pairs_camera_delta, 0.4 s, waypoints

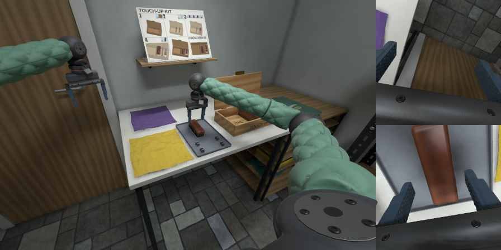R 48 -36 862, 0 84 54, -92 21 -33, 71. L -433 -112 680, 0 84 54, -82 31 -49, 110. Base. Head -35 32. Camera 521, 0 -84 -54

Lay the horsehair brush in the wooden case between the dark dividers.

R: position x=+0 y=+27 z=+17 rotation rx=-0.1 ry=-0.2 rz=+0.2 grip=-3 | L: position x=+0 y=+0 z=+0 | base forward=+0 left=+0 turn_left=+0.0 | head pan=+0.1 tilt=+0.0
